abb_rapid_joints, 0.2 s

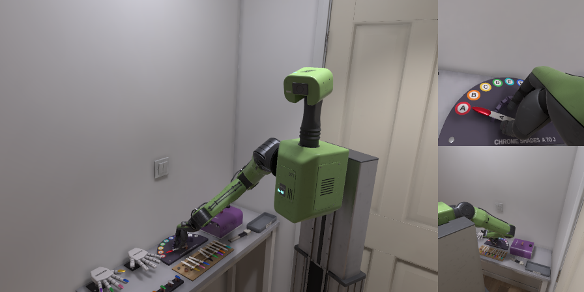R joints -32 50 103 -68 124, 297 -517 45, 26 -4 -96, 0 -100 4, 10, tips 15 29 124, 15 65 126, 6 44 74, -10 40 66. Torso joints 815. Base. Camera 802 750 902, -47 -84 -26, -88 48 3
MoveAbsJ [-32.0,50.3,102.6,-67.6,124.0], vmax, fine, tool0;
g_MoveTo 10.4;
Set_thumb [15.0,28.8,124.2];
Set_index [15.0,64.6,125.5];
Set_middle [5.9,43.6,74.4];
Set_ring [-10.2,40.5,65.9];
Set_torso [814.7];
Set_base [0.0,0.0,0.0];

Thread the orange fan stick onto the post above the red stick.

MoveAbsJ [-34.9,54.0,105.9,-69.4,128.3], vmax, fine, tool0;
g_MoveTo 10.6;
Set_thumb [15.1,29.4,124.2];
Set_index [14.8,64.8,125.5];
Set_middle [5.7,43.6,74.6];
Set_ring [-10.1,40.5,65.4];
Set_base [-0.1,0.0,0.0];
